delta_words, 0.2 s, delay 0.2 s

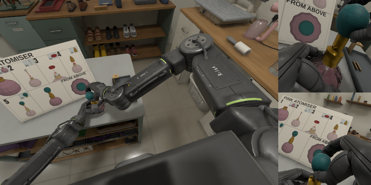R -224 430 284, -58 81 4, -48 -39 79, 32, tips 14 17 104, 21 63 105, 6 61 106, -9 36 47, -18 35 43. L -222 532 289, 71 47 53, 60 0 -80, 66, tips 13 1 104, 18 -75 106, 3 -80 105, -10 -79 102, -23 -75 91. Base. Camera 569, 0 82 58, 100 0 0

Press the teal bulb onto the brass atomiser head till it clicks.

R left 1 down 10 away 1 tipaway 0 close 15t502536486i497479494m499480492r500500500l500500500 L right 0 tipaway 0 close 15t500477500i500512500m501508499r501505500l500501500 B500500500
